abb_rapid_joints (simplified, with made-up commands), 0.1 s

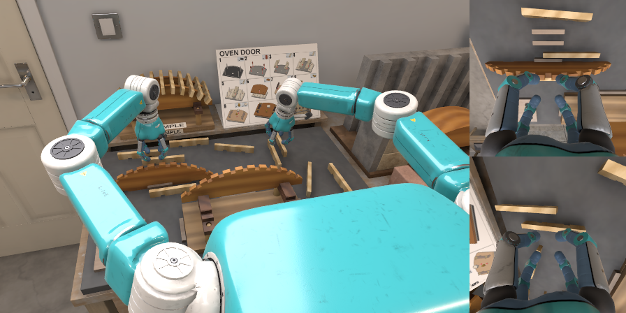R joints 94 29 -87 57 90 -72 -83, 637 -124 902, 25 -2 -97, -64 75 -18, 37, tips 0 -25 123, 25 0 123, 0 25 123, -25 0 123. L joints 85 52 -70 68 -87 93 -12, 580 299 948, 0 0 -100, 71 -71 0, 38, tips 0 26 123, 26 0 123, 0 -26 123, -26 0 123. Torso joints 391. Base. Camera -180 244 1551, 74 -19 -64, -23 -97 3
T_ROB_R: MoveAbsJ [94.0,29.2,-86.8,57.3,89.8,-72.3,-83.4], v10, fine, tool0;
T_ROB_R: g_MoveTo 36.6;
T_ROB_R: Set_thumb [0.0,-24.8,122.9];
T_ROB_R: Set_index [24.8,0.0,123.0];
T_ROB_R: Set_middle [0.0,25.2,123.4];
T_ROB_R: Set_ring [-25.2,0.0,123.2];
T_ROB_L: MoveAbsJ [85.1,52.4,-70.2,67.9,-87.1,92.8,-11.9], v10, fine, tool0;
T_ROB_L: g_MoveTo 38.2;
T_ROB_L: Set_thumb [0.0,25.8,123.3];
T_ROB_L: Set_index [25.7,0.0,123.3];
T_ROB_L: Set_middle [0.0,-25.8,122.8];
T_ROB_L: Set_ring [-25.8,0.0,122.9];
Set_torso [390.8];
Set_base [0.0,0.0,0.0];

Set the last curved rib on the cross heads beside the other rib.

T_ROB_R: g_MoveTo 37.0;
T_ROB_R: Set_thumb [0.0,-25.0,122.9];
T_ROB_R: Set_index [25.1,0.0,123.1];
T_ROB_R: Set_middle [0.0,25.6,123.5];
T_ROB_R: Set_ring [-25.6,0.0,123.3];
T_ROB_L: MoveAbsJ [84.8,52.4,-70.2,68.1,-87.2,92.5,-11.7], v20, fine, tool0;
T_ROB_L: g_MoveTo 38.0;
T_ROB_L: Set_index [25.8,0.0,123.3];
T_ROB_L: Set_middle [0.0,-25.9,122.7];
T_ROB_L: Set_ring [-26.0,0.0,122.9];
